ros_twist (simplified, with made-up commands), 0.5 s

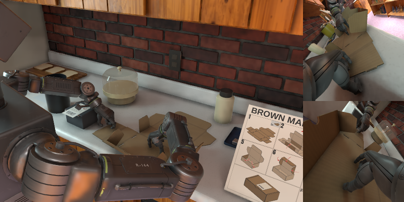R 560 -38 913, 0 -1 -100, 22 97 -1, 45, tips 12 1 104, 12 81 104, 5 36 63, -8 34 56, -18 33 50. L 544 254 900, 2 -7 -100, -29 95 -7, 29, tips 12 -10 91, 13 -68 91, 5 -37 62, -8 -34 55, -18 -33 50. Base. Camera -91 -614 1589, 65 60 -46, 68 -74 0

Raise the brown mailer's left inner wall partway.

right_twist: {linear: {x: 0.000, y: 0.001, z: 0.000}, angular: {x: 0.00, y: 0.00, z: 0.00}}
right_gripper: {position: 0.045}
right_thumb: {thumb_x: 0.000, thumb_y: 0.000, thumb_z: 0.000}
right_index: {index_x: 0.000, index_y: 0.000, index_z: 0.000}
right_middle: {middle_x: 0.000, middle_y: 0.000, middle_z: 0.000}
right_ring: {ring_x: 0.000, ring_y: 0.000, ring_z: 0.000}
right_little: {little_x: 0.000, little_y: 0.000, little_z: 0.000}
left_twist: {linear: {x: 0.001, y: -0.028, z: 0.030}, angular: {x: 0.00, y: 0.00, z: 0.00}}
left_gripper: {position: 0.030}
left_thumb: {thumb_x: 0.000, thumb_y: 0.000, thumb_z: 0.000}
left_index: {index_x: 0.000, index_y: 0.000, index_z: 0.000}
left_middle: {middle_x: 0.000, middle_y: 0.000, middle_z: 0.000}
left_ring: {ring_x: 0.000, ring_y: 0.000, ring_z: 0.000}
left_little: {little_x: 0.000, little_y: 0.000, little_z: 0.000}
cmd_vel: {linear: {x: 0.000, y: 0.000}, angular: {z: 0.000}}
